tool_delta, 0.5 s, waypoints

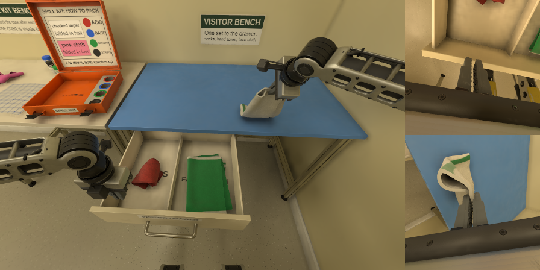R 240 308 484, 0 78 63, 5 -63 78, 4. L -242 465 184, 0 100 -3, 100 0 -5, 6. Base. Head 0 48. Camera 1295, 0 74 67, 100 0 0

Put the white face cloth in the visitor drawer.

R501577428527508502496 L446499570500503500494
